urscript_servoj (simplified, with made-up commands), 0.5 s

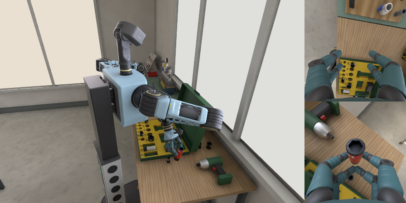R joints 76 35 -121 134 -119 105 86, 238 -221 119, 3 -56 -83, -93 -31 18, 25, tips 18 -20 130, 19 21 131, -19 5 126, -19 -5 126. L joints 80 103 -86 123 88 -83 -169, 334 430 236, 1 0 -100, 99 -17 1, 61, tips 18 39 131, 19 -39 131, -19 -39 131, -19 39 131. Torso joints 778. Base. Camera -221 -790 812, 42 79 -45, 88 -48 -1
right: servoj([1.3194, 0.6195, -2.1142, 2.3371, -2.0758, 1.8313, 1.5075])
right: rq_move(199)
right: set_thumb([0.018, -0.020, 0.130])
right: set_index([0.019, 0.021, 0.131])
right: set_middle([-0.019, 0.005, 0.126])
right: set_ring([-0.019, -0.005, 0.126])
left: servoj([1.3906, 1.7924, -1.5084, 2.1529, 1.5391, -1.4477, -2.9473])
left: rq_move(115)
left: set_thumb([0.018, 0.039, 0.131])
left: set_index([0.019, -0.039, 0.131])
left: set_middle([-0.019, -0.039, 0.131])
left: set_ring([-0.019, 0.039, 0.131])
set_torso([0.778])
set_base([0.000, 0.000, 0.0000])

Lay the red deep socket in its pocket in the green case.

right: servoj([1.2791, 0.7975, -1.9620, 2.3442, -1.7726, 1.4040, 0.7218])
right: rq_move(233)
right: set_thumb([0.019, 0.005, 0.119])
right: set_index([0.019, -0.017, 0.110])
right: set_middle([-0.019, -0.014, 0.114])
right: set_ring([-0.019, 0.014, 0.114])
left: rq_move(114)
set_base([0.000, 0.000, 0.0001])
